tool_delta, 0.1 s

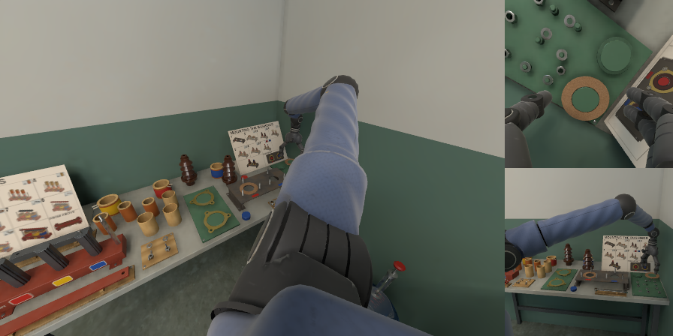R 273 565 1055, -1 100 -1, -88 -1 47, 112, tips 0 -68 177, 15 67 178, -15 67 178. Base. Head -68 32. Camera 639, 0 54 84, 100 0 0

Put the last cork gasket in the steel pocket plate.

R476497512501499501499t500500500i500500500m500500500 B500500500 E501500
